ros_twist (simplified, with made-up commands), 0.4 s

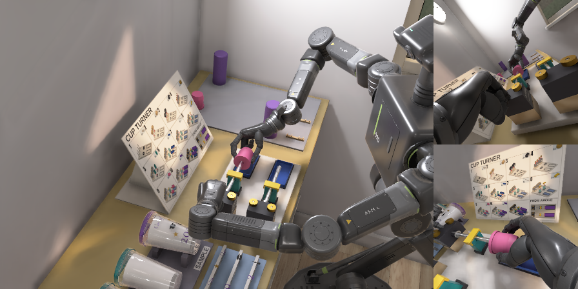R 438 -193 887, 30 71 -64, 92 -38 0, 42, tips 14 17 125, 24 75 126, 7 74 126, -10 43 56, -22 42 51. L 536 35 917, -16 -53 -83, 18 82 -55, 0, tips 21 -44 80, 17 -51 125, 6 -43 75, -10 -40 67, -22 -39 60. Base. Camera 669 1136 2029, -8 -77 -63, -100 6 6

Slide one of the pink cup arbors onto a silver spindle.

right_twist: {linear: {x: 0.010, y: 0.023, z: 0.000}, angular: {x: 0.00, y: 0.00, z: 0.00}}
right_gripper: {position: 0.028}
right_thumb: {thumb_x: 0.000, thumb_y: 0.000, thumb_z: 0.000}
right_index: {index_x: 0.000, index_y: 0.000, index_z: 0.000}
right_middle: {middle_x: 0.000, middle_y: 0.000, middle_z: 0.000}
right_ring: {ring_x: 0.000, ring_y: 0.000, ring_z: 0.000}
right_little: {little_x: 0.000, little_y: 0.000, little_z: 0.000}
left_twist: {linear: {x: 0.000, y: 0.000, z: 0.000}, angular: {x: 0.00, y: 0.00, z: 0.00}}
left_gripper: {position: 0.000}
left_thumb: {thumb_x: 0.000, thumb_y: 0.000, thumb_z: 0.000}
left_index: {index_x: 0.000, index_y: 0.000, index_z: 0.000}
left_middle: {middle_x: 0.000, middle_y: 0.000, middle_z: 0.000}
left_ring: {ring_x: 0.000, ring_y: 0.000, ring_z: 0.000}
left_little: {little_x: 0.000, little_y: 0.000, little_z: 0.000}
cmd_vel: {linear: {x: 0.000, y: 0.000}, angular: {z: 0.000}}
